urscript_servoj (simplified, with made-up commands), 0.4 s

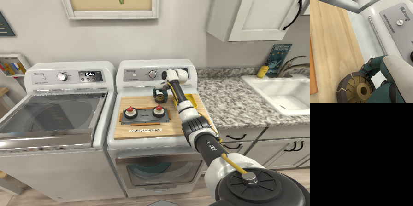R joints 45 30 62 41 -76 -32, 614 -449 1010, 4 -2 -100, 95 32 3, 69, tips 15 5 124, 24 89 125, 6 89 125, -10 40 63, -21 39 56. Torso joints 431. Base. Head -33 40. Camera 65 -51 1544, 64 -41 -65, -54 -84 0
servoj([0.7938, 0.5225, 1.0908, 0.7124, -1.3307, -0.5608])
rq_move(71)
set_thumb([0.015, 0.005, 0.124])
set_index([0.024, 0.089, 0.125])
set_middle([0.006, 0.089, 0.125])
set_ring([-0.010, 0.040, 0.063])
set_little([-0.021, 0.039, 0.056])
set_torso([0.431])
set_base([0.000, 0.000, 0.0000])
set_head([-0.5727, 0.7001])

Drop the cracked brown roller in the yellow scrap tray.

servoj([0.7954, 0.5241, 1.0956, 0.7125, -1.3362, -0.5577])
rq_move(111)
set_thumb([0.016, 0.026, 0.123])
set_index([0.023, 0.077, 0.125])
set_middle([0.006, 0.078, 0.124])
set_ring([-0.010, 0.040, 0.058])
set_little([-0.021, 0.040, 0.053])
set_base([0.000, 0.000, 0.0002])
